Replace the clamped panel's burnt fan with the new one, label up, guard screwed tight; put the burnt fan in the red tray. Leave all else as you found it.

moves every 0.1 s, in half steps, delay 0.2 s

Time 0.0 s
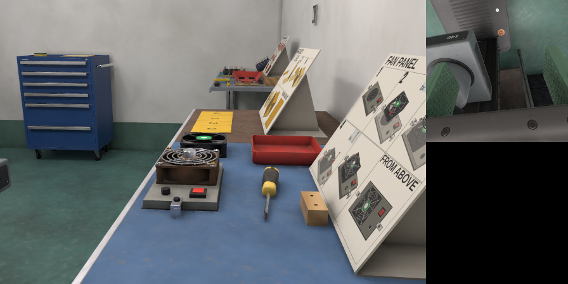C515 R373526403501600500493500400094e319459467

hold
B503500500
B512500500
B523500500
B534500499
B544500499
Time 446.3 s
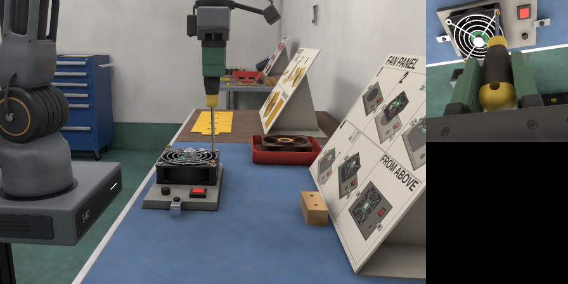C515 R501515430500600500495500400031e419459447

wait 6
R499502498
R499504498
R500504500
R500504500
R500506500
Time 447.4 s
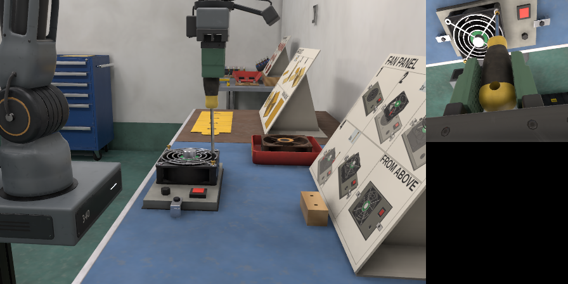C515 R501516430500600500495500400031e418459447

R500506500
hold
R502500499
hold
hold
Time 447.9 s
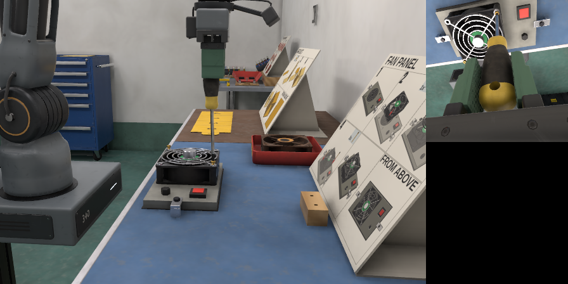C515 R501516430500600500495500400031e418459447

hold
R500500500
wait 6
R500502500
hold
R500504500
R500504500500504500500
R500504500500510500500
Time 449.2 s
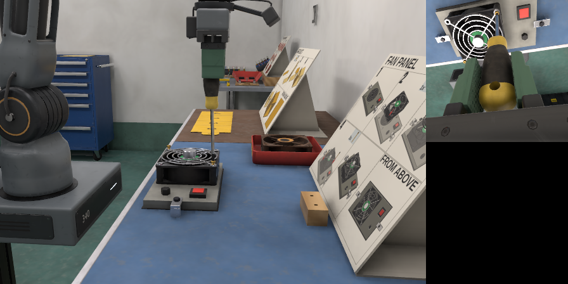C515 R501516430500600500495500400031e419459447

R500504500500514500500
R500502500500516500500
R500504500500518500500
R500504500500516500500
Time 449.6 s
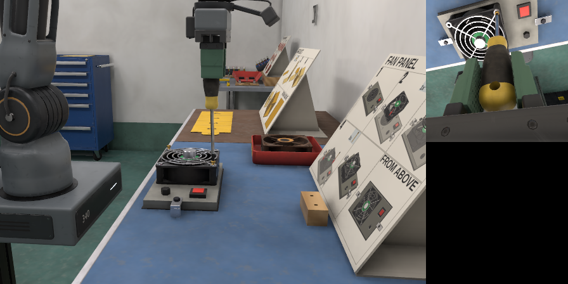C515 R501516430500600500487500401031e419459447

R500504500500516500500
R504502499501516502500
R504504499501518502500
R500504500500518500500
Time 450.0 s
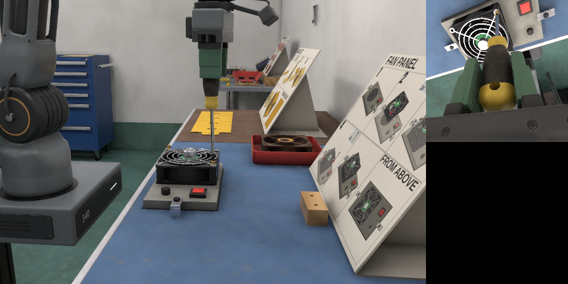C515 R501516430500600500475500403031e418459447

R498504501499516498500
R500502500500516500500
R500502500500516500500
R500504500500516500500
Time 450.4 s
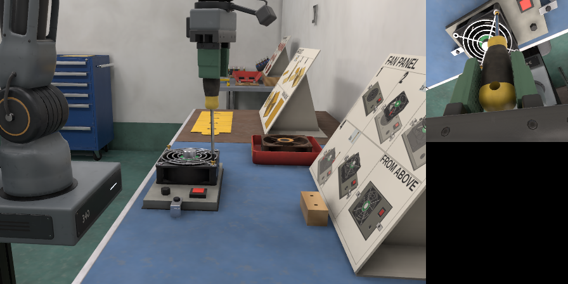C515 R501516430500600500463500407031e419459447

R500504500500518500500
R500504500500518500500
R500504500500516500500
R500502500500516500500
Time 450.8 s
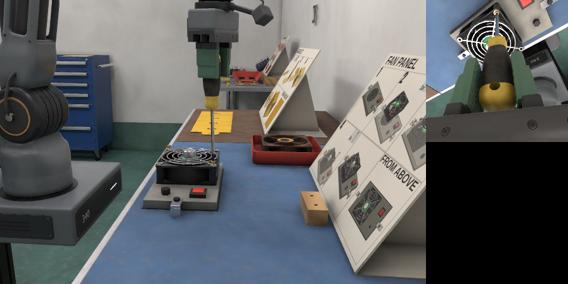C515 R501516430500600500452500412031e419459447

R500504500500516500500
R500504500500516500500
R500504500500518500500
R500502500500518500500
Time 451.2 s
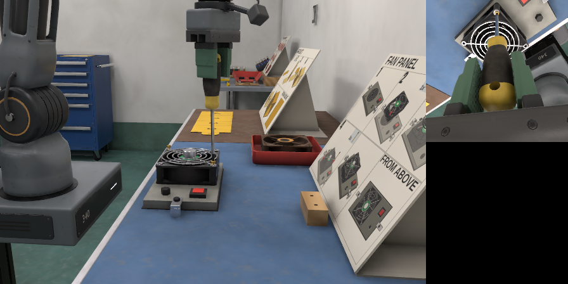C515 R501516430500600500442500418031e419459447

R500504500500516500500
R500504500500516500500
R504504499501516502500
R500502500500516500500
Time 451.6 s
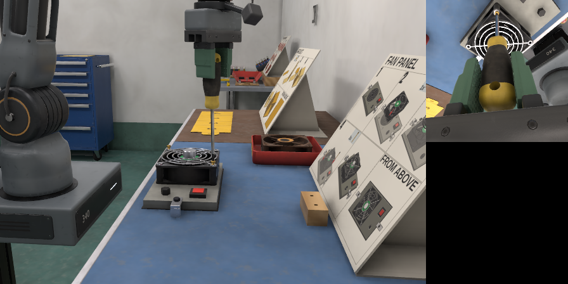C515 R501516430500600500432500426031e418459447

R500504500500518500500
R500502500500518500500
R500502500500516500500
R500502500500516500500
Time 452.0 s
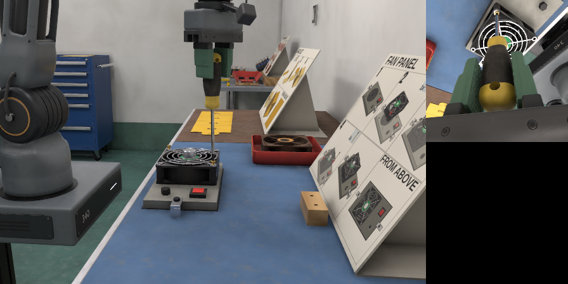C515 R501516430500600500424500436031e419459447

R500502500500516500500
R500502500500516500500
R500504500500516500500
R500504500500516500500
